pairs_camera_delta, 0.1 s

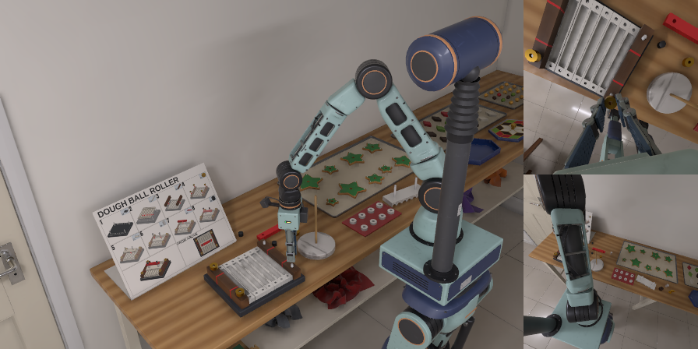R 93 241 1695, 6 85 53, 19 -53 83, 24. Base. Camera 1210, -6 -85 -52

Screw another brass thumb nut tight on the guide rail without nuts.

position x=+1 y=+15 z=+7 rotation rx=-0.2 ry=-1.3 rz=-0.2 grip=-11 | base forward=+0 left=+0 turn_left=+0.0
